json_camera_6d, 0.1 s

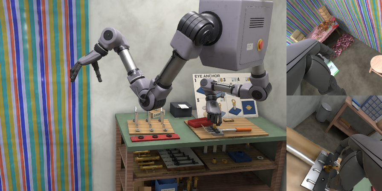R 411 168 1780, -4 96 29, 12 29 -95, 9, tips 15 29 108, 22 63 110, 5 44 74, -11 40 66, -27 38 59. L -252 -74 1384, -7 95 31, 100 4 8, 96, tips 15 12 123, 26 -105 124, 5 -106 125, -16 -106 122, -40 -102 103. Base. Camera 704, 3 -96 -28
{"right": {"position": [0.411, 0.168, 1.780], "rotation": [0.992, 0.003, 0.125, 0.119, 0.288, -0.950], "gripper": 0.009, "thumb": [0.015, 0.029, 0.108], "index": [0.022, 0.063, 0.110], "middle": [0.005, 0.044, 0.074], "ring": [-0.011, 0.040, 0.066], "little": [-0.027, 0.038, 0.059]}, "left": {"position": [-0.252, -0.074, 1.384], "rotation": [-0.067, -0.315, 0.947, 0.995, 0.043, 0.085], "gripper": 0.096, "thumb": [0.015, 0.012, 0.123], "index": [0.026, -0.105, 0.124], "middle": [0.005, -0.106, 0.125], "ring": [-0.016, -0.106, 0.122], "little": [-0.040, -0.102, 0.103]}, "base": [0.000, 0.000, 0.000]}

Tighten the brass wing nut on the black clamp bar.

{"right": {"position": [0.410, 0.172, 1.781], "rotation": [0.997, 0.010, 0.082, 0.076, 0.282, -0.956], "gripper": 0.009, "thumb": [0.015, 0.029, 0.108], "index": [0.022, 0.063, 0.109], "middle": [0.005, 0.043, 0.074], "ring": [-0.011, 0.040, 0.066], "little": [-0.027, 0.038, 0.059]}, "left": {"position": [-0.252, -0.074, 1.384], "rotation": [-0.067, -0.315, 0.947, 0.995, 0.043, 0.085], "gripper": 0.096, "thumb": [0.015, 0.012, 0.123], "index": [0.026, -0.105, 0.124], "middle": [0.005, -0.106, 0.125], "ring": [-0.016, -0.106, 0.122], "little": [-0.040, -0.102, 0.103]}, "base": [0.000, 0.000, 0.000]}
